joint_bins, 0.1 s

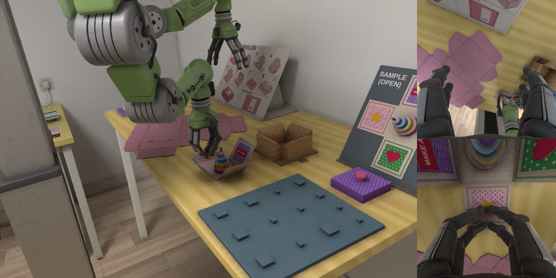R joints -46 1 19 74 142 115 8, 363 90 23, 0 0 -100, -100 1 0, 5, tips 19 -10 146, 18 10 147, -18 10 147, -18 -10 146. L joints 9 9 66 34 125 142 -136, 576 273 249, 0 0 -100, 31 -95 0, 126, tips 18 74 147, 18 -74 147, -18 -74 147, -18 74 147. Torso joints 819. Base. Camera -50 -779 476, 40 83 -39, 87 -48 -10

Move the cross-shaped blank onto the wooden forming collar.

128 127 130 130 126 132 126 19 128 128 128 128 128 128 128 128 128 128 128 128 128 128 128 128 128 128 128 255 128 128 128 128 128 128 128 128 128 128 128 128 128 128 128 128
